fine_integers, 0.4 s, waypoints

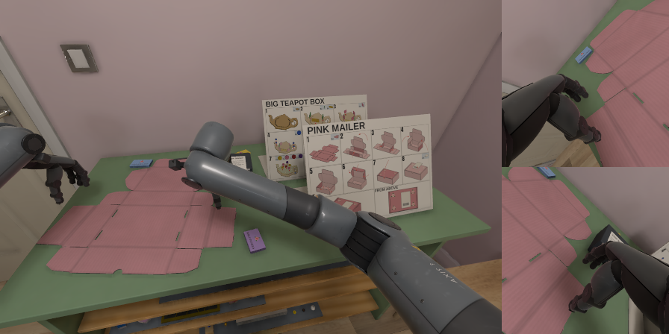R 593 79 883, -14 -6 -99, 98 10 -14, 77, tips 17 1 125, 28 95 125, 6 94 125, -17 96 121. L 612 509 893, -13 5 -99, -99 4 13, 71, tips 17 -6 125, 28 -91 125, 6 -94 125, -17 -96 121. Base. Camera 138 -3 1291, 82 -2 -57, -3 -100 0
59298,7941,88263,-20570,-22797,2058,7676,1688,127,12458,2794,9470,12536,560,9437,12493,-1695,9559,12117,61158,50914,89291,21256,-22218,-1951,7073,1711,-558,12489,2761,-9123,12536,560,-9440,12462,-1696,-9557,12103,0,0,0

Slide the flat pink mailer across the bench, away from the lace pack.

59239,8089,87324,-20582,-22801,1952,7975,1690,-85,12426,2790,9430,12422,560,9458,12412,-1738,9533,12120,61033,50875,88213,21255,-22214,-1952,7965,1710,131,12399,2763,-9451,12541,560,-9524,12463,-1712,-9538,12106,1,0,-4
